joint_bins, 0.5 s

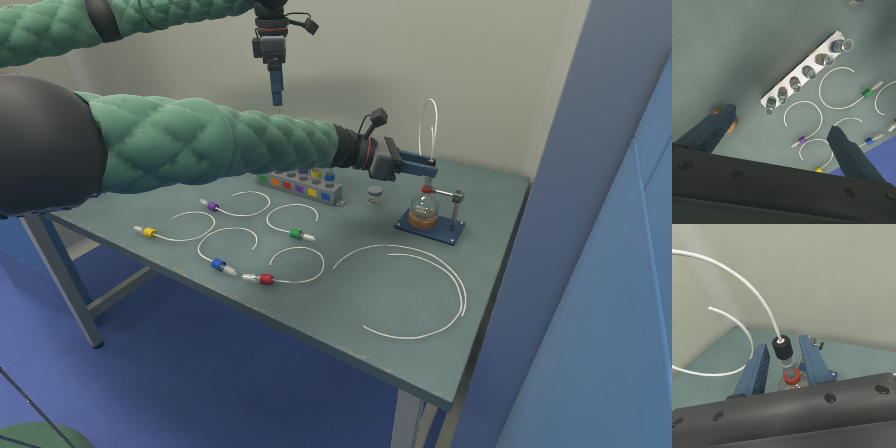R joints 94 -10 -119 53 -154 58 -73, 1089 263 146, 97 -5 -24, -5 -100 0, 37. L joints 97 64 -87 96 93 -98 33, 789 479 245, 0 0 -100, 0 -100 0, 110. Torso joints 603. Camera 840 -435 495, 7 82 -56, 100 -9 -1

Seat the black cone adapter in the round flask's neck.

138 138 134 166 126 152 134 85 128 128 128 128 128 128 128 255 127
